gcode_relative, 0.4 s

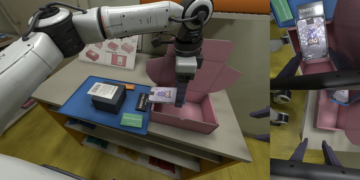R 368 -256 950, 25 18 -95, 97 0 25, 50. L 467 -60 911, -1 -15 -99, 100 0 -1, 90. Base. Head 16 45. Camera 148 22 1217, 68 20 -71, 28 -96 0

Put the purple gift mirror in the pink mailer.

T2 G91 G1 X-0.1 Y-7.0 Z0.2 A0.0 B0.0 C-0.4 S85.9
